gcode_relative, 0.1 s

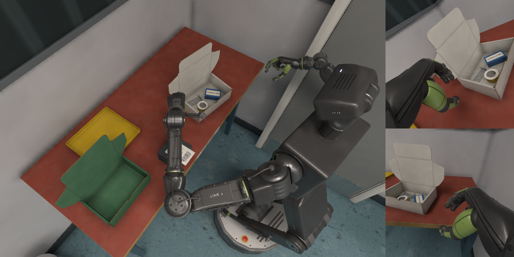R 391 -302 1049, 23 60 -77, 97 -4 26, 42, tips 15 18 125, 24 74 126, 6 76 126, -10 40 66, -21 39 60. L 539 172 1058, 22 -28 -93, -72 60 -35, 38, tips 15 -21 124, 24 -73 125, 6 -73 125, -10 -40 66, -22 -39 60. Base. Camera 44 604 1969, 35 -37 -86, -68 -73 3

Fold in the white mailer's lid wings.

T1 G91 G1 X21.8 Y5.6 Z2.4 A1.9 B1.2 C-2.4 S34.9
T1 M100 (thumb) 0.0 2.5 -0.1
T1 M100 (index) 0.0 -1.0 -0.5
T2 G91 G1 X5.0 Y2.4 Z1.0 A-2.6 B1.4 C3.0 S37.8
